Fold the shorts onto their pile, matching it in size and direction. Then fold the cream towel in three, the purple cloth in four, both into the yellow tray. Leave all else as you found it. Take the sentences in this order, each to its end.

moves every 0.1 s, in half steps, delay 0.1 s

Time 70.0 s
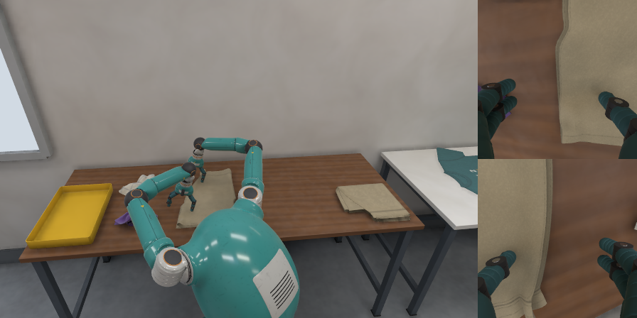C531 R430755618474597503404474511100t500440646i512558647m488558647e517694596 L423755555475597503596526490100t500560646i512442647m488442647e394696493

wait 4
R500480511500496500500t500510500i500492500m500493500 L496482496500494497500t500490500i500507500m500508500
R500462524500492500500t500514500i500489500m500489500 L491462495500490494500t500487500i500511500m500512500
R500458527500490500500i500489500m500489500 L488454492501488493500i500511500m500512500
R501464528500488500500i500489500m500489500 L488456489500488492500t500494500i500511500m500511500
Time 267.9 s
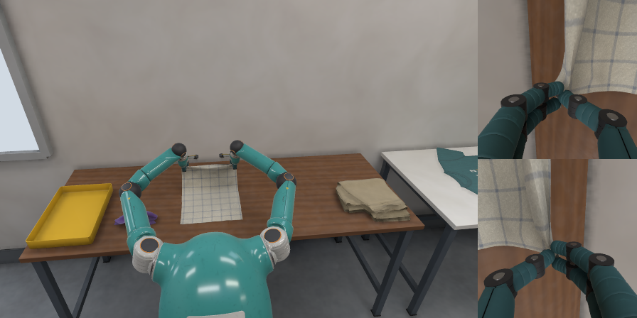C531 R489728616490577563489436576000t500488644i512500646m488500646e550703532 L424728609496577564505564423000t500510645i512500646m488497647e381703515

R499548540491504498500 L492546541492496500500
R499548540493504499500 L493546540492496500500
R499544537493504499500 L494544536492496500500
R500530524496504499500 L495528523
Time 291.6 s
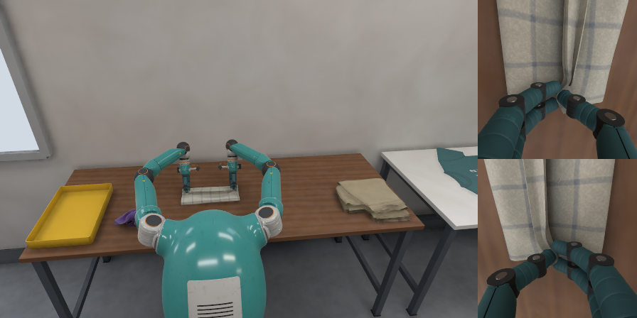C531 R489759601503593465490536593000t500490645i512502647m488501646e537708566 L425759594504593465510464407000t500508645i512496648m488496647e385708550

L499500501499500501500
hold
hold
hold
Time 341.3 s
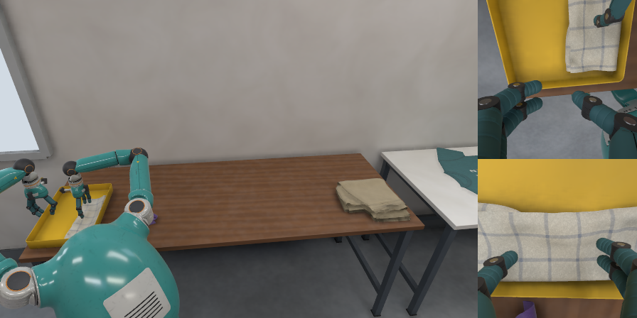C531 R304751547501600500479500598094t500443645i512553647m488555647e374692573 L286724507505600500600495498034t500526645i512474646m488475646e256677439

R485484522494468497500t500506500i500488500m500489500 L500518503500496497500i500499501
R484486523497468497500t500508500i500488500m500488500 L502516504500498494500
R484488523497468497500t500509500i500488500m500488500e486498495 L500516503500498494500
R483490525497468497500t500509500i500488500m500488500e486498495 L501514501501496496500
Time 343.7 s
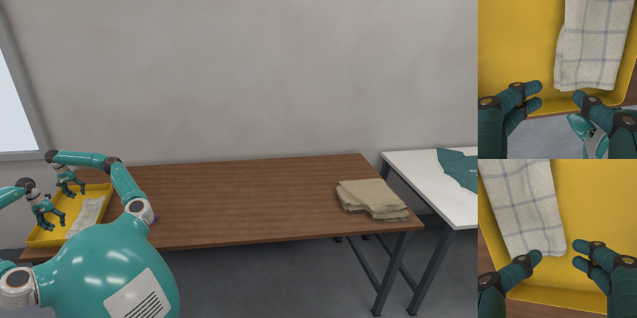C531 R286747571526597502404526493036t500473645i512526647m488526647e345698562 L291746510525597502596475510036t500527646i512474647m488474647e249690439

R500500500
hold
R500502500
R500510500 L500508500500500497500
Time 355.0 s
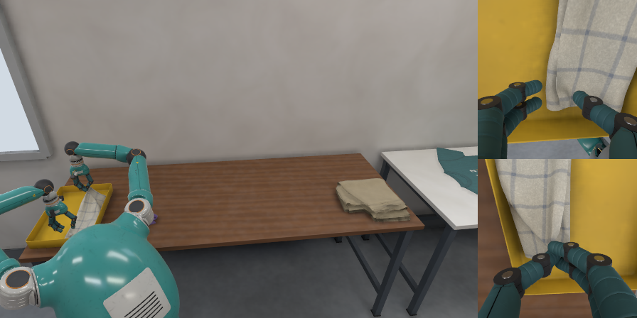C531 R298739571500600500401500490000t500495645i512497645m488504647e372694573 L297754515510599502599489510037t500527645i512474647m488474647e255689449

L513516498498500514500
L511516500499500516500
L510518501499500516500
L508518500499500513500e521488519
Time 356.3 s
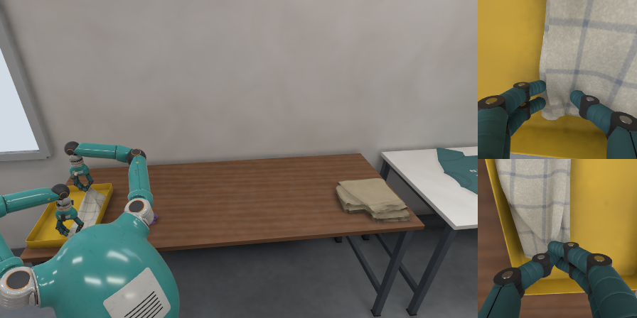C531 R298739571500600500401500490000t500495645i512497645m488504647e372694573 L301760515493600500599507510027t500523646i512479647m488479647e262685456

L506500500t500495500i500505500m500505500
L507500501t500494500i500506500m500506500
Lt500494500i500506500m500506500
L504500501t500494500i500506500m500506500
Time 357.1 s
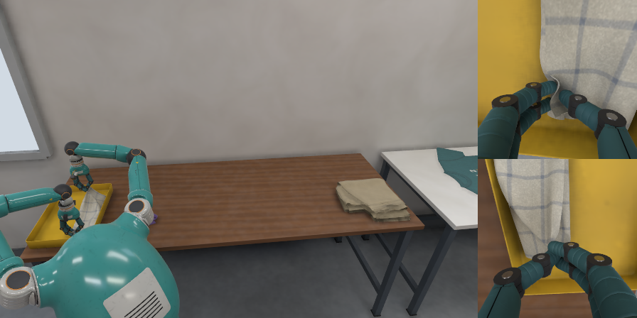C531 R298739571500600500401500490000t500495645i512497645m488504647e372694573 L303761515493600500599507511001t500510646i512492647m488491647e263685457

Li500506500m500506500
Lt500499499i500506499m500507499
Lt500486494i500511495m500512495
Lt500476487i500518490m500519490
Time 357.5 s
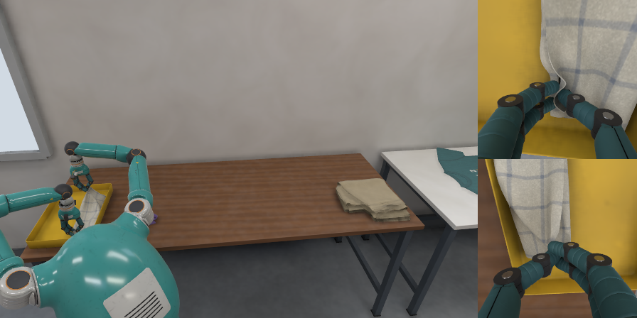C531 R298739571500600500401500490000t500495645i512497645m488504647e372694573 L304760515493600500599507511000t500510647i512495648m488494648e263685457

Lt500469482i500523487m500523487
Lt500470482
L500502500i500521488
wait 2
R501498501 L500484500500502497500
R501496501 L497464500500502492500
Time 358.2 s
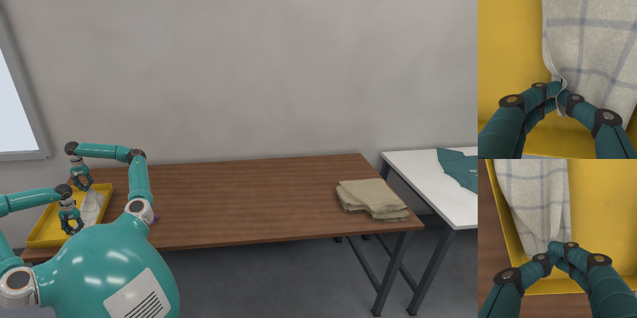C531 R298739571500600500401500490000t500495645i512497645m488504647e372694573 L304760515493600499599507511000t500508647i512497647m488495648e263685457

R501496501 L497454500501502490500
R503496503501500501500 L499456499501500493500
R503496503 L503456500
R503496503 L503456500499500499500
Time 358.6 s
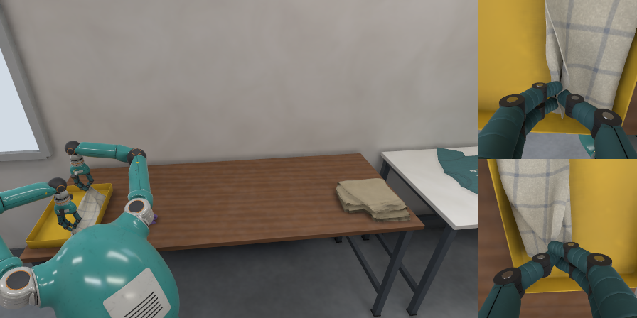C531 R299738571500600500401500490000t500495645i512497645m488504647e372694573 L304751515499600500599501510000t500507646i512498647m488495648e262683454

R503496503 L503458500
R503496503 L506456500
R503494503 L508456500
R504494501 L510460498e511476494
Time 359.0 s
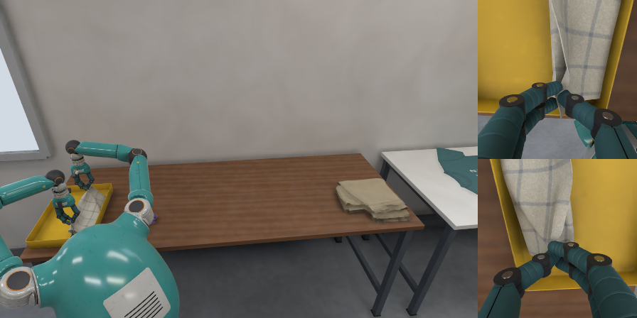C531 R299737572500600500401500490000t500495645i512497645m488504647e373694573 L305741515500600499599500510000t500507646i512498646m488495648e263679453

L506476500
R501500501 L500492500500500500500
hold
hold
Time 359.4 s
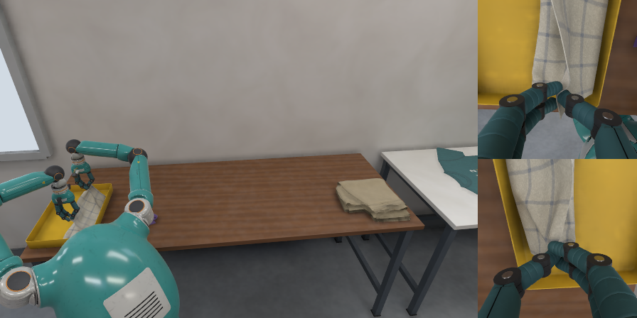C531 R300736572500600500401500490000t500495645i512497645m488504647e374693573 L306737515500600500600500510000t500507646i512498646m488495648e265676452

hold
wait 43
R502476504502500507500 L500476497510500501500
R502452510502500515500 L501452496517500502500
R502442510504500520500 L503442494520500502500
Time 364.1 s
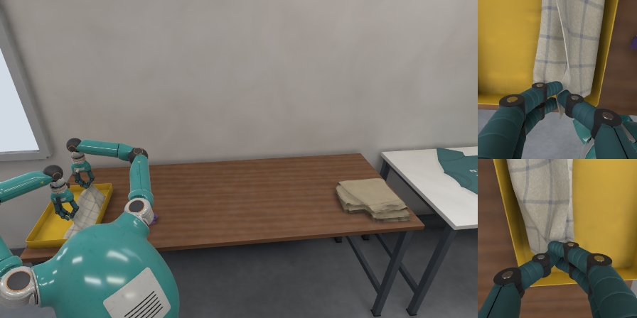C531 R300733573496600501401496490000t500495645i512497645m488504647e374693573 L306733515499600504599500510000t500507646i512498646m488495648e264675451

R502446510504500520500 L503444494521500501500
R500446508505500518500 L501446496523500502500e487492469
R500444506505500518500 L500444497521500503500e490494475
R499444504505500518500 L497444497520500502500e492490473
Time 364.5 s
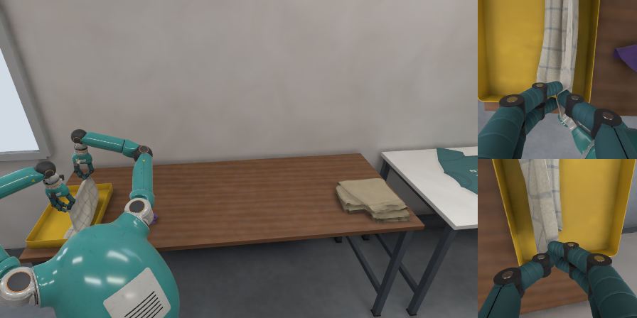C531 R300721575482598504402482490000t500495645i512497645m488504647e380690574 L306721514498598520599500510000t500507646i512498646m488495648e262671444

R497444503504500520500 L494444497520500502500e490494475
R494446503504500520500 L493446499520500502500e489500479
R494446503505500518500 L492446500520500502500e492498479
R496446504505500518500 L493446499520500502500
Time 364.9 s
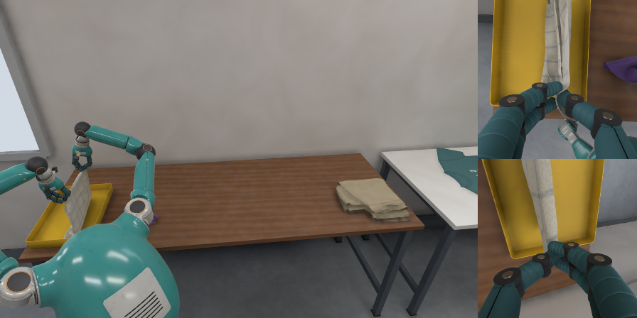C531 R298709575468594508406469489000t500495645i512497645m488504647e384687573 L305709514497594535599500510000t500507646i512498646m488495648e260670438

R496446504505500518500 L496446499520500502500e494496480
R496444504505500518500 L496444499520500502500e492502488
R496446504505500518500 L494446500521500503500e495500485
R496446504505500521500 L494446500521500503500
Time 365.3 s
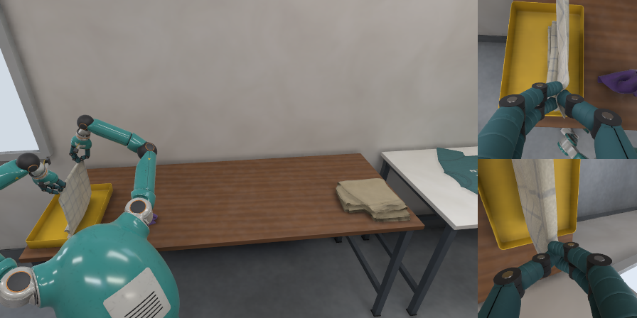C531 R297697576456589511411457487000t500495645i512497645m488503647e387684572 L303697514495587549599500510000t500507646i512498646m488495648e258669434

R499446504505500521500e517488496 L497444500520500502500
R499444507505500518500e515486495 L499442501520500502500e498496487
R499446507505500518500e511490497 L499444501521502503500e494506497
R498448509505500518500e511494497 L496448502521500503500
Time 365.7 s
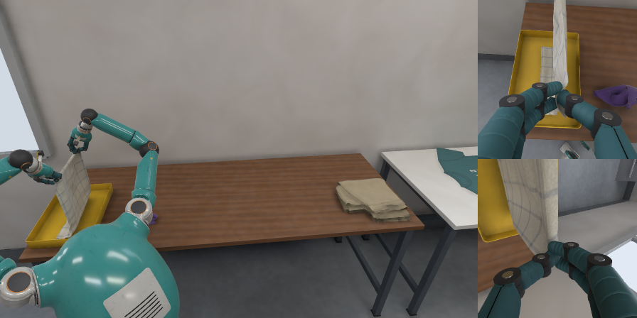C531 R297684577443581514418445485000t500495645i512497645m488503647e390682571 L303684515494578562599500510000t500507646i512498646m488494648e258668431

R498446509505500518500 L497446503520500502500
R499446507505500521500 L499444501520500502500
R500448506505500521500 L499444501521500503500
R503448508505502518500 L501444501521502503500
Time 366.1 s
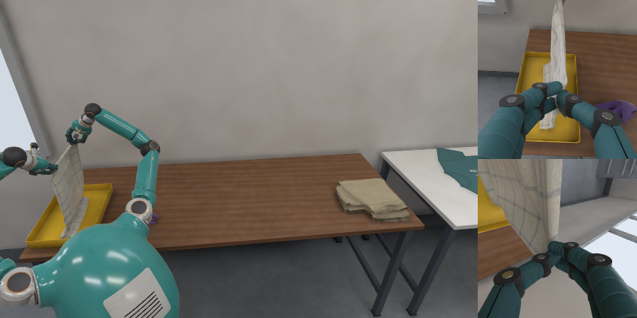C531 R296672578432571516427434483000t500495645i512497645m488503647e391681571 L302673516492568573599500511000t500506646i512498646m488494648e258668429

R502446510505502518500 L504444501521502503500e500498497
R503446508506500520500 L506444503521500503500e500502508
R507448510506500520500 L509446502520500502500
R510450512505502518500 L509446502520500502500
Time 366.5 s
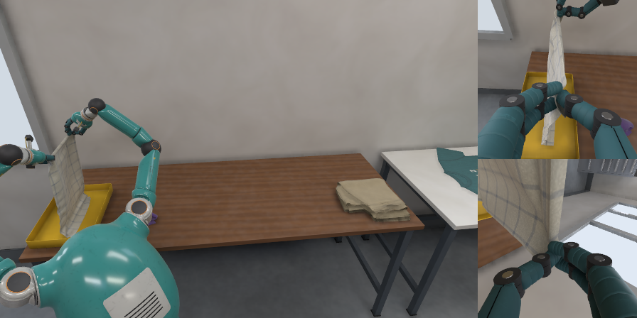C531 R297660579423561518437425480000t500495645i512497645m488503647e393679570 L302660518491556582599500510000t500506646i512498646m488494648e258667429

R512448511505502518500 L513444501521500503500
R512448511505502518500 L516444501523502502500
R512452511505500518500 L514450499520502502500e506496505
R507472510503500511500 L508468500513500501500e503500508
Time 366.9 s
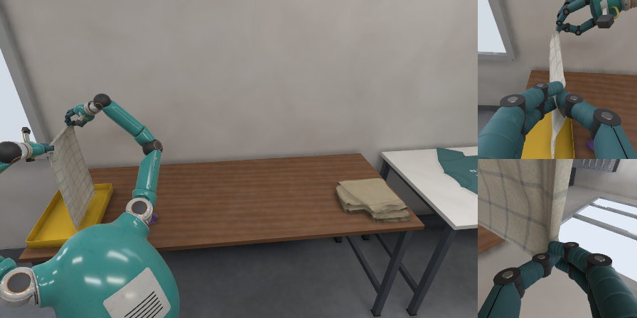C531 R299648580415549520447418478000t500495645i512497645m488503647e395678569 L305649519491543590599500510000t500506646i512499646m488494648e260665429

R502492507502502504500
hold
hold
hold
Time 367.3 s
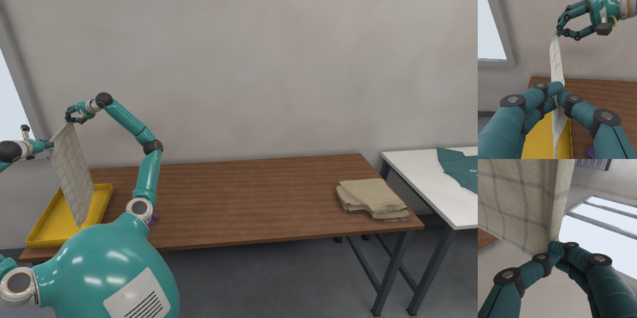C531 R300645580414546521450416477000t500495645i512497645m488503647e396678569 L305646519490539591599500511000t500506646i512499646m488494648e261665430

hold
hold
hold
hold
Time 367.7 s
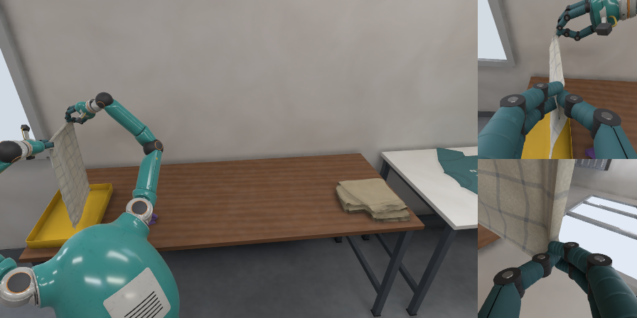C531 R300645581413546521450416477000t500495645i512497645m488503647e396678569 L305646519490539591599500511000t500506646i512499646m488494648e260665430

hold
hold
hold
hold
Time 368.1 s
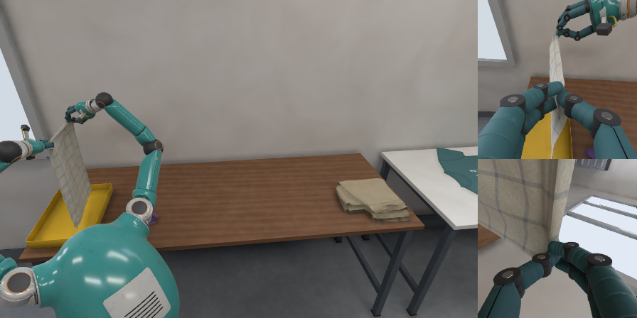C531 R300645581413546521450416477000t500495645i512497645m488503647e396678569 L305646519490539591599500511000t500506646i512499646m488494648e260665430

hold
hold
hold
hold
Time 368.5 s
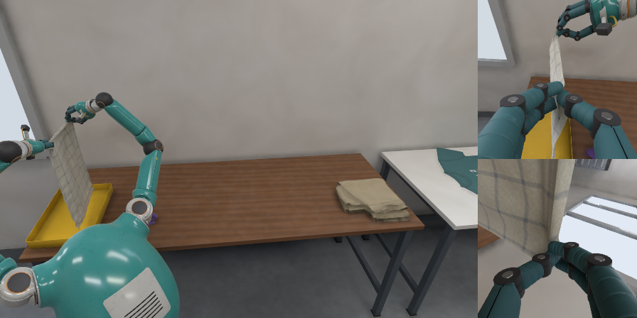C531 R300645581413546521450416477000t500495645i512497645m488503647e396678569 L305646519490539591599500511000t500506646i512499646m488494648e260665430

hold
hold
hold
hold
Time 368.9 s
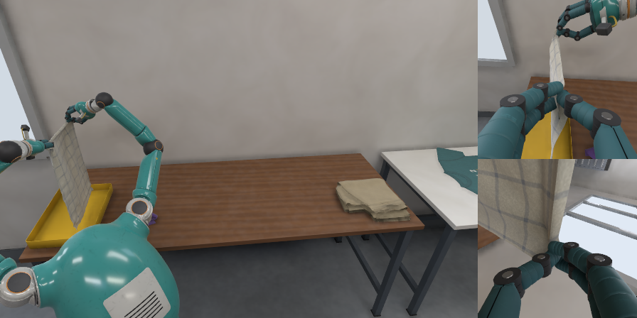C531 R300645581413546521450416477000t500495645i512497645m488503647e396678569 L305646519490539591599500511000t500506646i512499646m488494648e260665430

hold
hold
hold
hold
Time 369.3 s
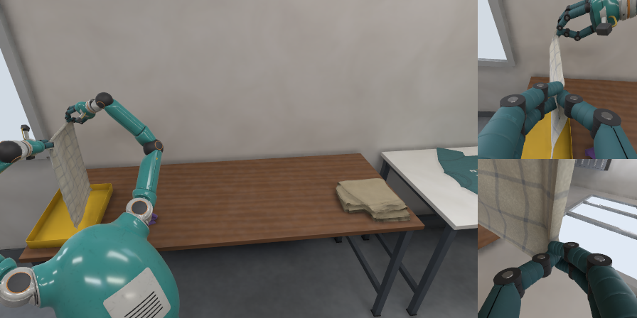C531 R300645581413546521450416477000t500495645i512497645m488503647e396678569 L305646519490539591599500511000t500506646i512499646m488494648e260665430

hold
hold
hold
hold
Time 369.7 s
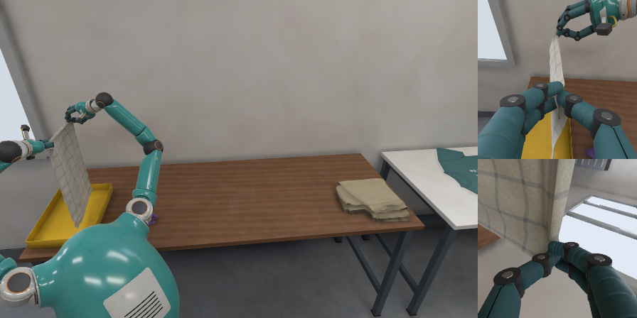C531 R300645581413546521450416477000t500495645i512497645m488503647e396678569 L305646519490539591599500511000t500506646i512499646m488494648e260665430

hold
hold
R512506505 L513500498
R521506503 L525500499499502501500
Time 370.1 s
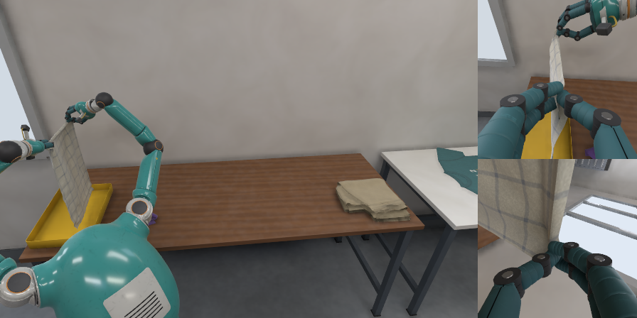C531 R300645580413546521450416477000t500495645i512497645m488503647e396678569 L305646519490539591599500511000t500506646i512499646m488494648e260665430

R527508503501502499500 L531500499
R527508503 L531502499e512496519
R527508503e528504499 L530504500e511500526
R526508505 L528504502e512500525
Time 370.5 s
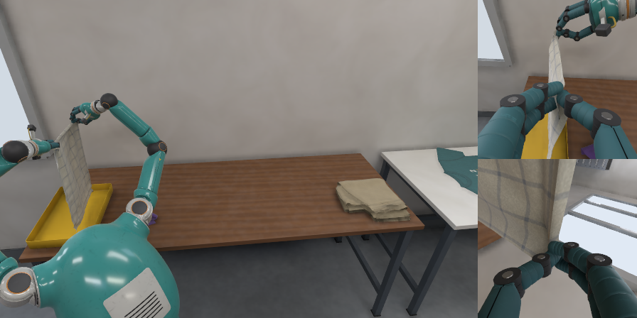C531 R306646580414546521450416477000t500495645i512497645m488503647e400680570 L311646519491540591599500510000t500506646i512499646m488494648e263663433

R529508504500502497500 L530504500497502500500
R529510504 L533504500
R529510504501500496500 L533506500497500500500e517496526
R530512506 L533510503496500499500e519502536
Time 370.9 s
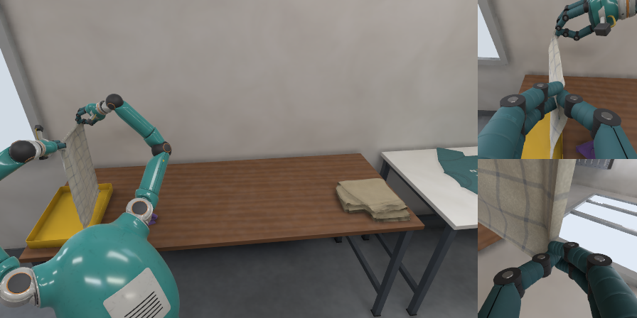C531 R312647581414547522449417478000t500495645i512497645m488503647e405681569 L317647520491541591600500510000t500506646i512499646m488494648e266663437

R524512506500500497500 L527512503496500499500e514502526
R516514506498500496500 L518512501497500500500
R506520503498500493500 L510516498494500500500
R496528502498502490500 L500524497490502499500
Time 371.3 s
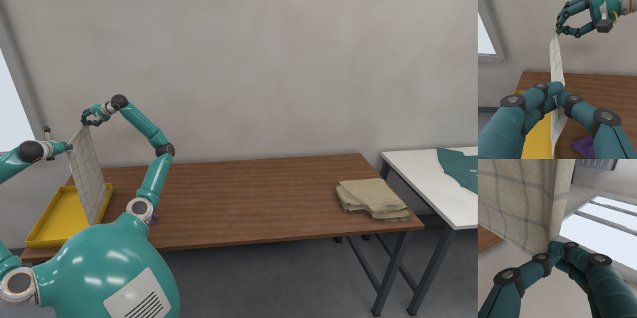C531 R317650581415549521447418478000t500495645i512497645m488503647e409682569 L322650520491543590599500510000t500506646i512499646m488494648e269663442

R490530502498502490500 L493526499490502499500
R487528502498500490500 L490526499490500499500
R486526501500500492500 L489524498492500500500
R483524501500500492500 L487522496493500499500
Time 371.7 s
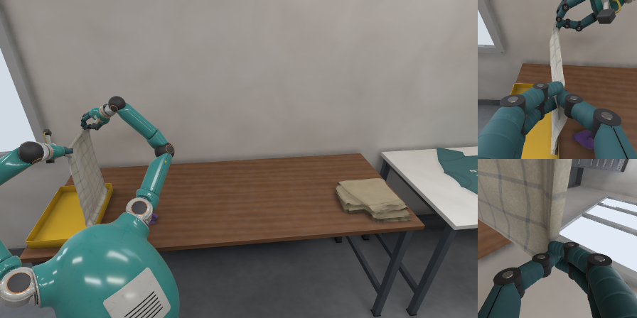C531 R315655581419555521442421479000t500495645i512497645m488503647e409683570 L321655520491550586600500510000t500506646i512499646m488494648e268664443

R479524499498500493500 L481520497493500499500
R477522501498500493500 L480520498492500500500
R476522500498500493500 L480520498490500499500
R476522500500502492500 L479518497491500498500
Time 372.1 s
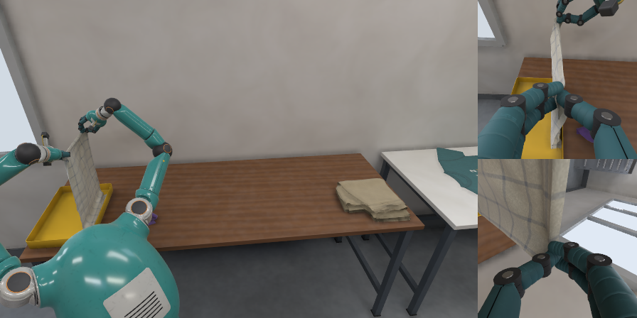C531 R311659581422559520438424480000t500495645i512497645m488503647e406683570 L317659520491554584599501510000t500506646i512499646m488494648e265667443

R476522500500502492500 L479518497493502499500
R476520500498500493500 L479518497492502500500
R476520500498500493500 L479520497492500500500
R479522499498500493500 L480520498493500499500
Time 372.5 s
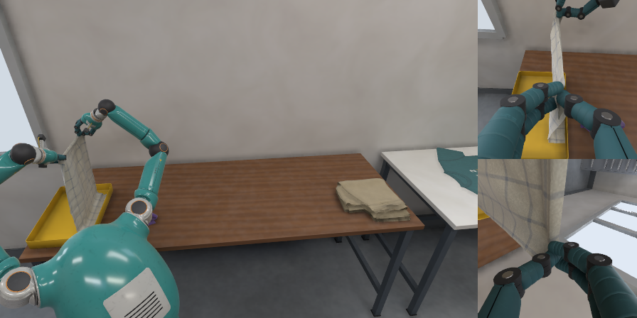C531 R306664580425563519434427481000t500495645i512497645m488503647e402682571 L312663519492559581600500509000t500506646i512499646m488494648e262669442

R479522499498500493500 L481520497493500499500
R479522499498500493500 L481518497492500500500
R479520499498500493500 L480518498492500500500
R479520499498500493500 L480520498493500499500
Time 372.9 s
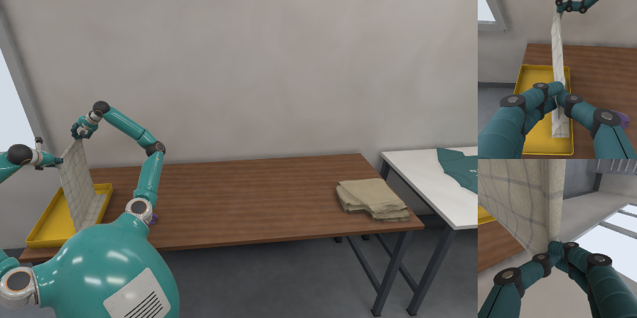C531 R302668580428567518431430482000t500495645i512497645m488503647e398682571 L308667519492563577600501510000t500506646i512499646m488494648e260672441

R477520498498500493500e483494498 L479520497493500499500
R477520498498500493500e484492496 L480520498493500499500e489504485
R479518499500500494500 L480518498493500499500
R480518498500500494500 L481518497492500500500
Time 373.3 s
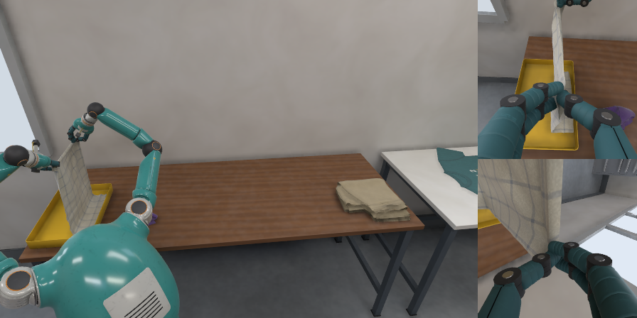C531 R297673580432571517427434483000t500495645i512497645m488503647e393681571 L303672519493567574600500510000t500506646i512499646m488494648e257674438

R479520499500500494500 L480518498492500500500
R479520499498500493500 L479518497493500499500
R480518498498500493500 L479518497493500499500
R480518498498500493500 L480518498493500499500
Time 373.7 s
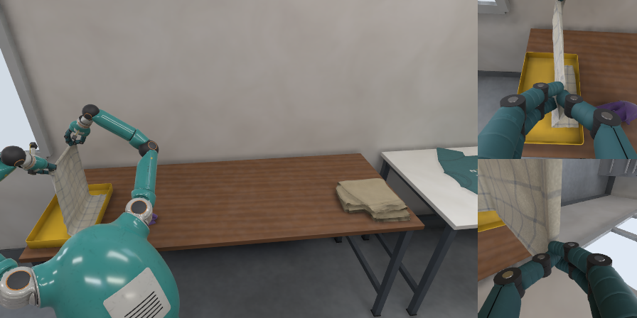C531 R293676579435574516424437484000t500495645i512497645m488503647e390681571 L299676518493571570600500510000t500506646i512499646m488494648e256676438

R480518498500502494500 L480518498493500499500
R479518499500500494500 L480518498493500499500
R479520499498500493500 L480518498493500499500
R480520498498500493500 L480520498493500499500
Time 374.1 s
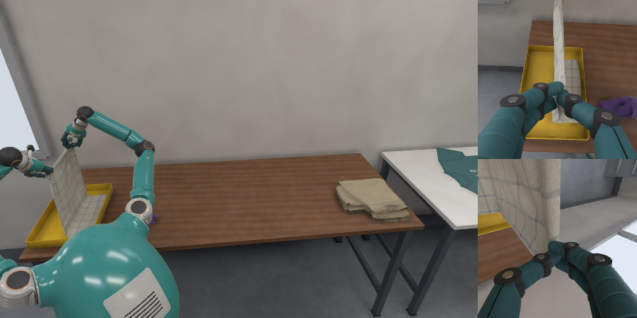C531 R289680579439577516421440485000t500495645i512497645m488503647e385681570 L294680518493574566600500510000t500506646i512499646m488494648e254678437

R480518498500500494500 L480520498492500500500
R480518498500500494500 L481518497492500500500
R480520498498500493500 L481518497493500499500
R480520498498500493500 L480518498493500499500
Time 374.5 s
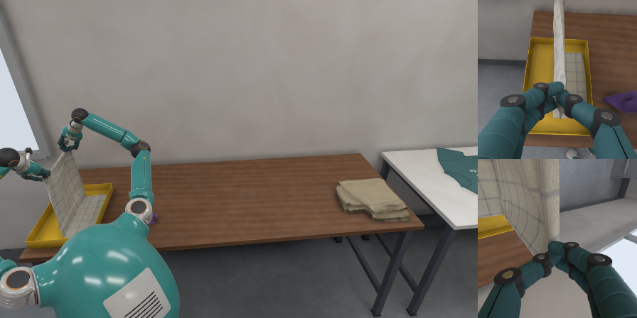C531 R284685578442580515418444485000t500495645i512497645m488503647e380681570 L290684517494578562600500510000t500506646i512499646m488494648e252680436

R479518499498500493500 L480518498493500499500
R482516499500500494500 L483516498494500500500
R490512499500500497500 L490510499
hold
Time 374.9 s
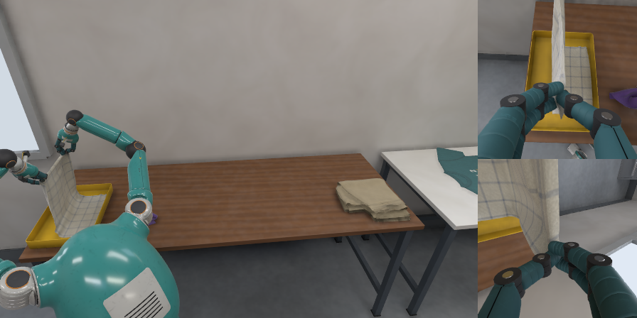C531 R280688578446583514416448486000t500495645i512497645m488503647e375681569 L286688517494581558600500510000t500506646i512499646m488494648e251683435

R500500500
hold
hold
hold
